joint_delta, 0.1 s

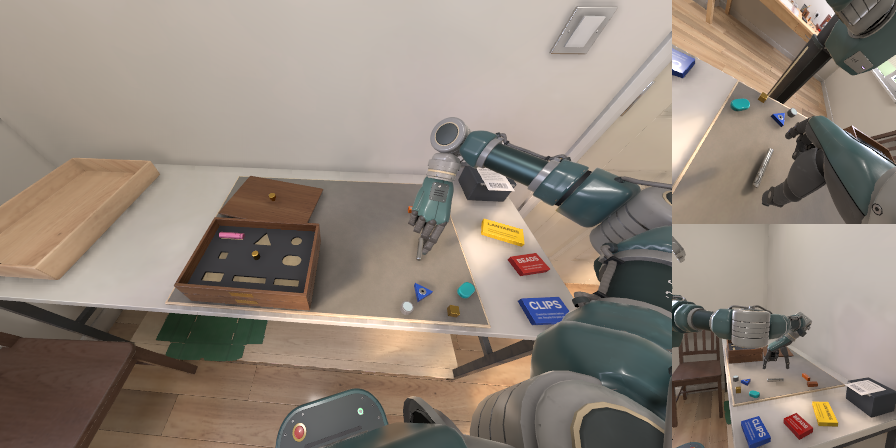R joints 85 69 -87 93 120 -108 -119, 407 -328 80, 0 1 -100, -84 54 0, 59, tips 15 -4 125, 15 98 126, 6 43 74, -10 40 66, -21 39 60. Torso joints 578. Base. Head -14 49. Camera 128 -24 516, 64 -16 -76, -25 -97 0

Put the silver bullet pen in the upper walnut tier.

R496500499499498504498499t500500500i500500500m500500500r500500500l501500499 B500500500 E501500
